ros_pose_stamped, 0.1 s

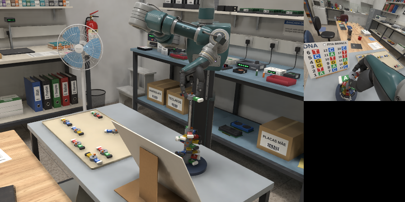R 571 3 1132, 41 11 -91, 26 -97 -1, 13, tips 14 27 124, 15 65 126, 6 45 64, -10 42 57, -22 42 51. Base. Camera 1581 106 1457, -92 -22 -33, -24 97 2
pose: {position: {x: 0.5713, y: 0.0033, z: 1.1317}, orientation: {x: -0.968, y: -0.126, z: -0.215, w: 0.031}}
gripper: {position: 0.0133}
thumb: {thumb_x: 0.0142, thumb_y: 0.0268, thumb_z: 0.1242}
index: {index_x: 0.0153, index_y: 0.0652, index_z: 0.1256}
middle: {middle_x: 0.0064, middle_y: 0.0450, middle_z: 0.0635}
ring: {ring_x: -0.0101, ring_y: 0.0422, ring_z: 0.0565}
little: {little_x: -0.0221, little_y: 0.0420, little_z: 0.0515}
base: {forward: 0.0000, left: 0.0000, turn_left: 0.000}

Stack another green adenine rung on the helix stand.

pose: {position: {x: 0.5722, y: 0.0035, z: 1.1272}, orientation: {x: -0.968, y: -0.127, z: -0.215, w: 0.031}}
gripper: {position: 0.0000}
thumb: {thumb_x: 0.0162, thumb_y: 0.0408, thumb_z: 0.1212}
index: {index_x: 0.0171, index_y: 0.0525, index_z: 0.1223}
middle: {middle_x: 0.0064, middle_y: 0.0450, middle_z: 0.0625}
ring: {ring_x: -0.0102, ring_y: 0.0424, ring_z: 0.0563}
little: {little_x: -0.0218, little_y: 0.0420, little_z: 0.0514}
